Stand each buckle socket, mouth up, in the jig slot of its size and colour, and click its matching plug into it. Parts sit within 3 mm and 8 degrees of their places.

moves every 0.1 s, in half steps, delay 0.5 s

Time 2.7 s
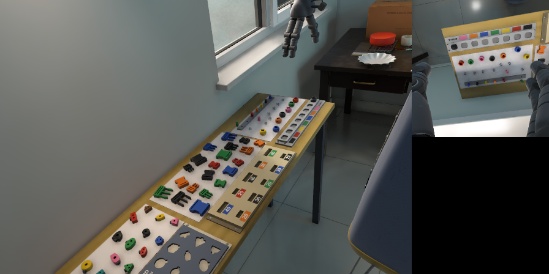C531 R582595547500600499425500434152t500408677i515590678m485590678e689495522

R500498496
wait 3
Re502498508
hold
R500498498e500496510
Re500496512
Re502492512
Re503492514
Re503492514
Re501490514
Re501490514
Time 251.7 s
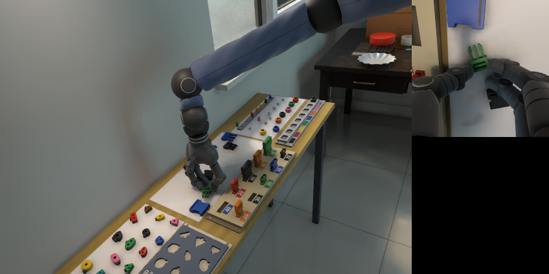C531 R477668443500600502418499557020t500478677i515522678m485518677e577547467

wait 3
R500496498t500502500i500497500
R500494498t500499500i500499500
Rt500499500i500501500m500502500e498494500
R502492498t500497500i500503500m500503500e496488502
R502484498496498502500t500496500i500504500m500505500e502480508
R502478498488494504500t500495499i500505499m500507500e515476515
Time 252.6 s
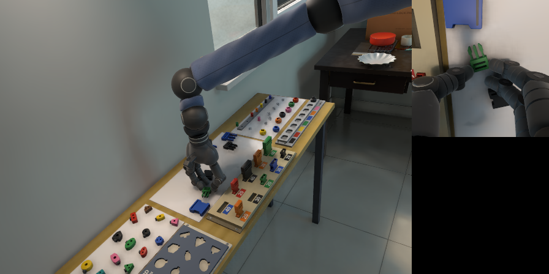C531 R477668443500600502419499559020t500478677i515522678m485518677e577547467

R502472500478486507500i500502499
R502470502468480511500t500501500i500499500m500502501
R500478500462478513500t500502500i500498500
R500488502461478518500
R500496500459478520500
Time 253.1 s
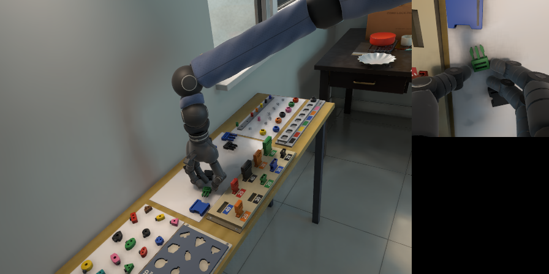C531 R477665443499600499419499558027t500474677i515526679m485522677e577544468

R502500502459478522500
R502500500461478524500e512518498
R502502500461480526500
R502506500461482526500
R502510498463482527500
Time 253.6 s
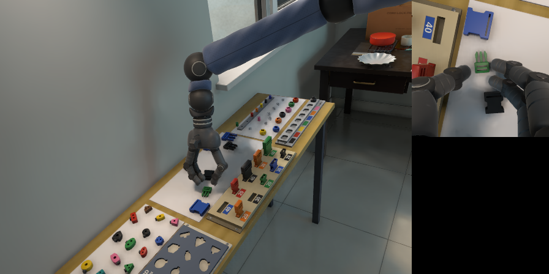C531 R477661443491594468409505541029t500473676i515526678m485525678e587543473

R500510496463484529500
R500512496463484529500
R500512498467488527500
R500510496471490525500
R502506496479494521500
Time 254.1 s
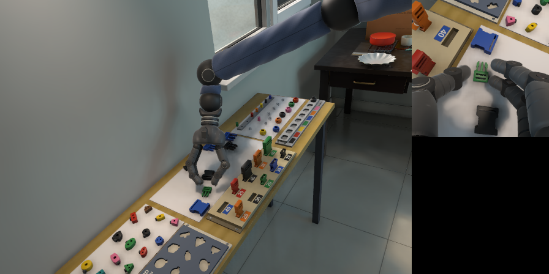C531 R477662443482573434403496522029t500473676i515525678m485525678e590549472

R498500496486496513500
hold
R502496494498498502500
R506498496500500500500
hold
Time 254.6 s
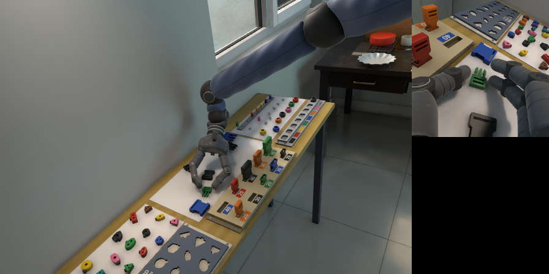C531 R477665442477544413404476514029t500473676i515525678m485525678e576556463

hold
R502498494
hold
R504498492
hold
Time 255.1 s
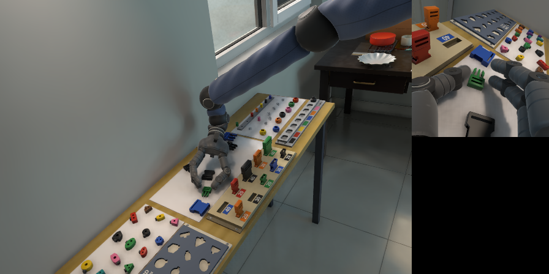C531 R477665443476539411405473514029t500473676i515525678m485525678e569557459

hold
hold
R504506498500504500500
R506514498500506500500
R506512498
R502504496
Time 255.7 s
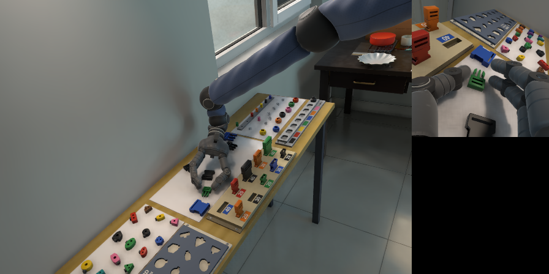C531 R477665442476539411405473514029t500473676i515525678m485525678e570557459

R502500494
hold
Rt500499501
Rt500504501i500495500m500494500
hold
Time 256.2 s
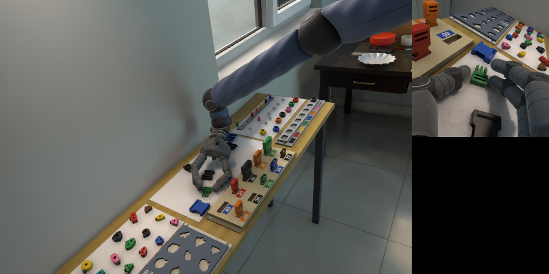C531 R477668443474539412405473516029t500473676i515525678m485525678e571559458

Rt500505500i500495500m500494500
Rt500500499i500495500m500499499
Rt500503499i500499500m500497499
Rt500505498i500499499m500495498
Rt500505499
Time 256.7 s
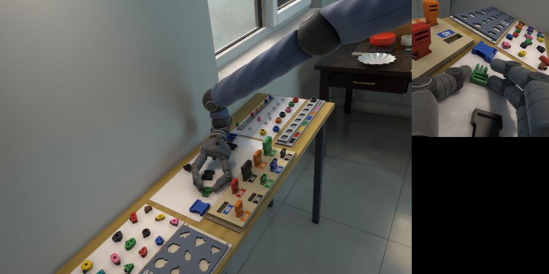C531 R477668443474539412405474516024t500476677i515523678m485523679e571559458

hold
hold
R502488496
R504476494502500500500
R514456493510498506500t500503499i500501500m500496499
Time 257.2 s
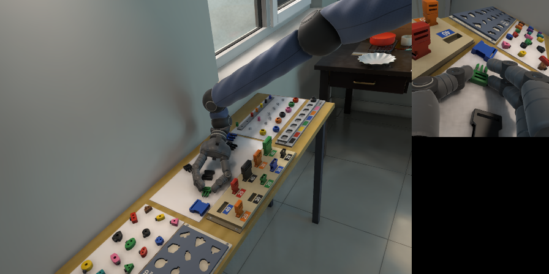C531 R477668443474539412405473516020t500478676i515519677m485522679e571559458

R526442493518496511500
R536436493529494517500
R540436490535492521500m500495498e630494545
R544440492541488522500e619492533
R546446492547486522500
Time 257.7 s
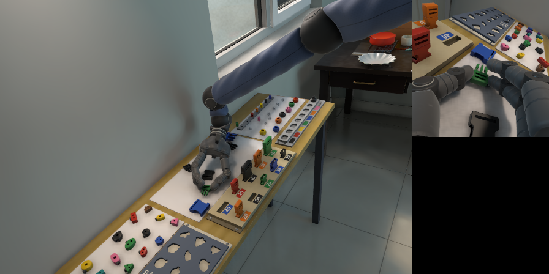C531 R477665442474540412405472516020t500478677i515519677m485522679e573559460

R548456492551482524500
R552470492551480524500
R554484490551478520500
R556492488553476518500
R554494488553474516500
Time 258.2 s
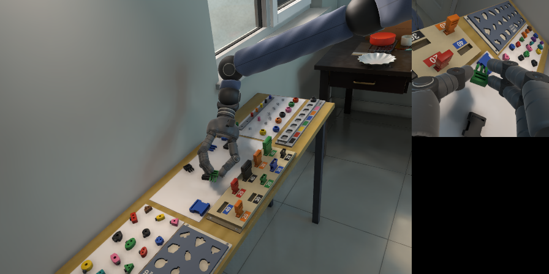C531 R487650442471561426411454496020t500478677i515519677m485522678e608555474

R554496488552474512500
R552498488554472510500
R554502488554470508500
R554504488554470504500
R554506488554472502500
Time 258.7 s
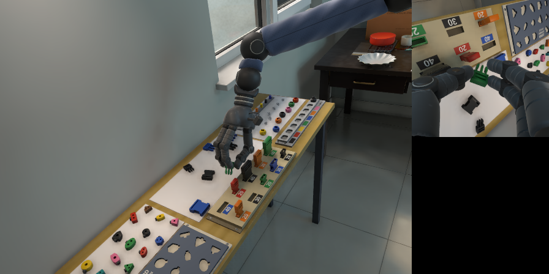C531 R501646441468584456427449454020t500478677i515519677m485522678e632545481

R550508488552472500500e500496500
R548508490550474496500
R540508490542478494500
R528506491530484495500
R516504493518492497500i500499500
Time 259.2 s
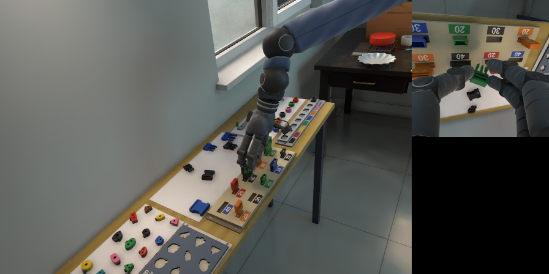C531 R516647439467594494448477418020t500478677i515519677m485522678e642539483

R508506496508498498500m500495499
R502510498
R500508498
R500504498i500501500
hold
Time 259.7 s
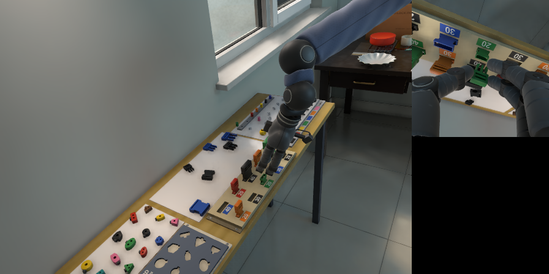C531 R526649438467592522467510406020t500478677i515519677m485522678e640540483

hold
hold
hold
hold
R500496498
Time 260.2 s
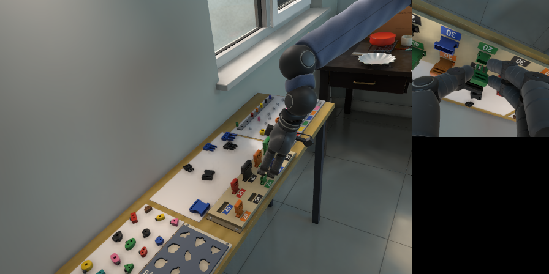C531 R527651438468592523467512406020t500478677i515519677m485522679e639542482

R500496500
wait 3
R500500496t500504499i500498500m500493498
R502504494502498500500t500506498
R502506494i500498500m500492498
R502506496i500498499
R500506498
R500506498
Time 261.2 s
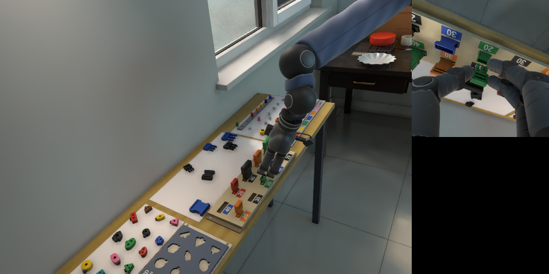C531 R527651439468592523467512406020t500478677i515519677m485522679e639542482

R500506496
R500508496
R500508498
R500508498
R500508496
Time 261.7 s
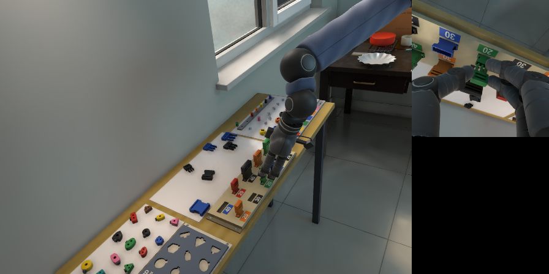C531 R527653438468592524468513406018t500479676i515517676m485522679e640543482

R500508496
R500508498
R502508498
R502508496
R500508496
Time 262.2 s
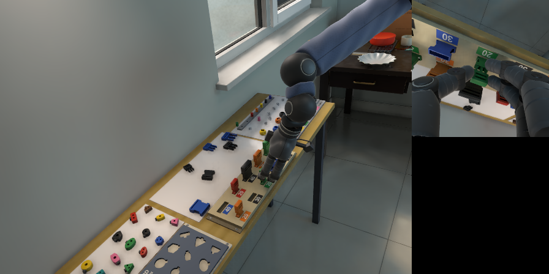C531 R527656438468592524468513406018t500479676i515516676m485522679e640544481

R500496498t500506498i500499500m500490497
Rt500507498
hold
Ri500499500
hold
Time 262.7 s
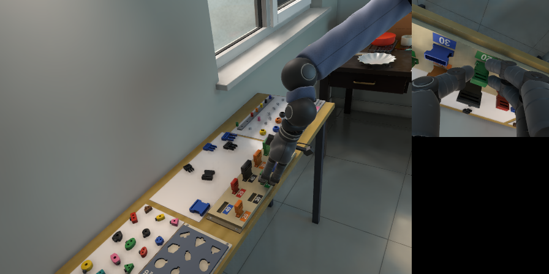C531 R527659438468592524468513406018t500479676i515516676m485522679e640546481

hold
R500500496t500505498i500501500m500491497
R500502496
hold
Rt500507498m500491497
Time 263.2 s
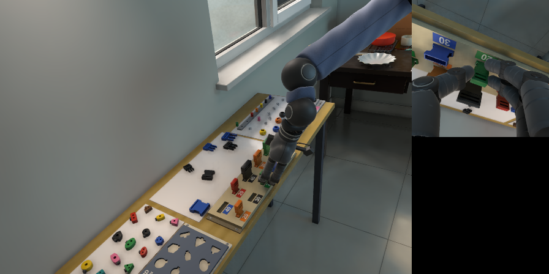C531 R527659439468592524468513406017t500479676i515515676m485522679e640546481

Rt500508498i500498500m500490497
Rt500509497i500497499m500489496
Rt500507497i500498499m500491497
Rt500502499i500501500m500497499
R500498496t500499500i500503501m500501500
Rt500498500i500504501m500502500
R500494496t500499500i500502500m500501500
R500486498t500498500i500503500m500501500
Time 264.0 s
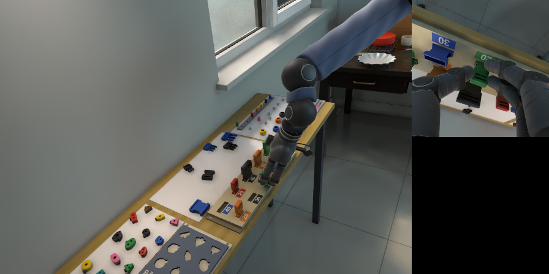C531 R527659438468592524468513406017t500479676i515514676m485522678e640546481

R496474496500500498500t500493500i500508501m500506500
R478462493496506496500t500487500i500516501m500512499
R452452488492512494500i500515501
R419454481486518493500m500507500
R391458476482524489500e364496491
R379478475479526485500i500502500e349502480
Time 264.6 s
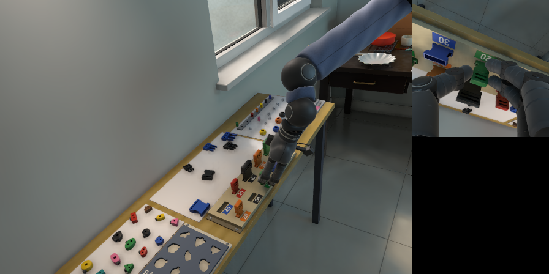C531 R527659438468592524468513406022t500476676i515517676m485524678e640546481

R375500473481528485500i500502501e349504470
R377524471481530485500e343482466
R379538471483530485500e332452460
R383546474485528485500e346462450
R393546476487524486500e374500439
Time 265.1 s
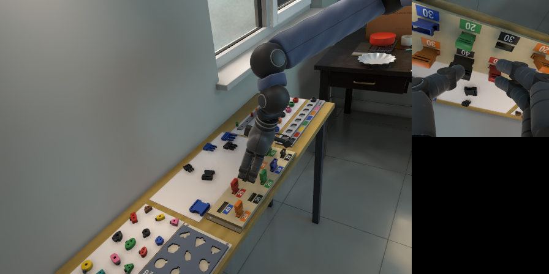C531 R511648435475595517457505410049t500463676i515534677m485535678e618544480

R423536481490518490500
R454524488494512494500
R480512495
R496502494
hold
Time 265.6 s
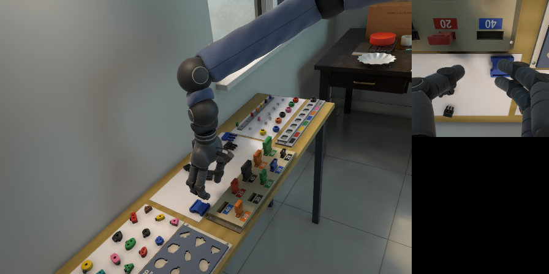C531 R478656427494600505435500424050t500463676i515536678m485536678e575538469

hold
R500508498502500502500
R500518500502500504500
R502518498
R502512498
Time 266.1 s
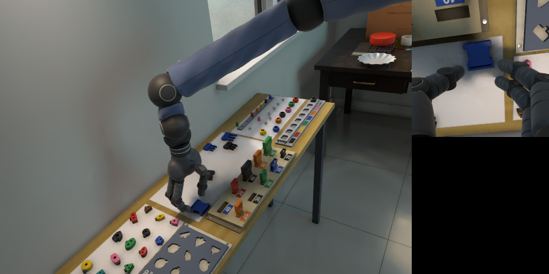C531 R465663425500600500427500431050t500463676i515536678m485536678e562542460

R500508498
R500506498
hold
hold
Rt500503500i500495500m500496500
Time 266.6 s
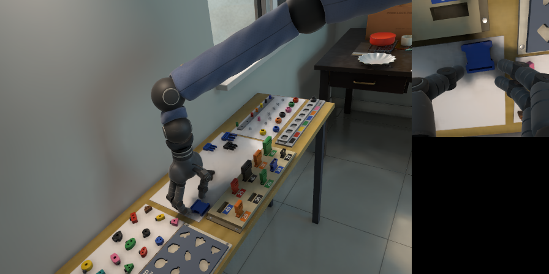C531 R465666425498600501428499431050t500463676i515536678m485536678e562543460

Rt500504500m500495500
Rt500504500i500495500m500495500
Rt500504500i500495500m500495500
Rt500501500i500498500m500499500
Rt500503499i500496499m500499499
hold
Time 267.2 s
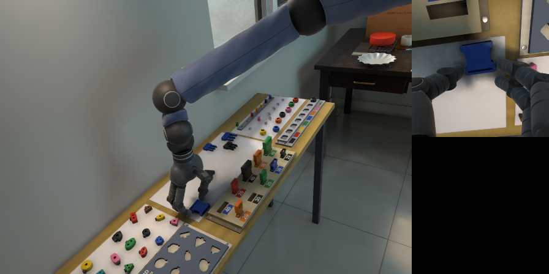C531 R465668425498600501428499431049t500464676i515535678m485535678e562544460

Rt500504499i500495499m500498499
Rm500498500
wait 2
R502490498
R502482498500496500500
R498478504500484500500
R495480514500470500500
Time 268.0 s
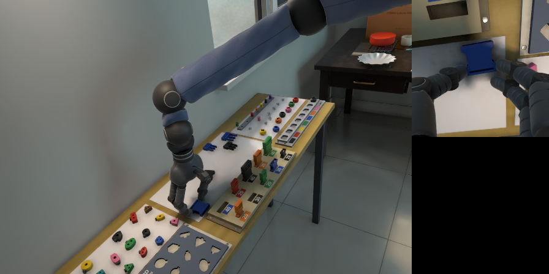C531 R465668425498600501428499431040t500467676i515533678m485528677e563544460

R493486526500448500500
R491494534500428498500e484468501
R489502538502418498500e480468497
R488504541502414500500e482470497
R492508540500418500500e484474497
